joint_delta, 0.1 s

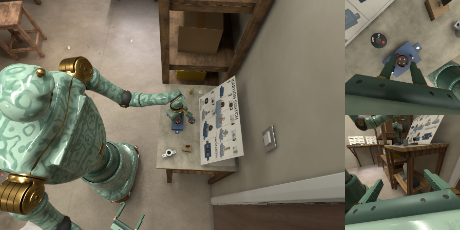R joints 4 20 6 49 146 -110 78, 336 -251 747, 32 94 -7, 94 -30 18, 110. L joints 27 8 0 93 143 137 -92, 491 266 853, 10 -11 -99, -68 -73 1, 43. Torso joints 368. Base. Camera 520 -196 1939, -5 41 -91, 99 17 2

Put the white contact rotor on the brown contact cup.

L517531481528491564499500 B500500500
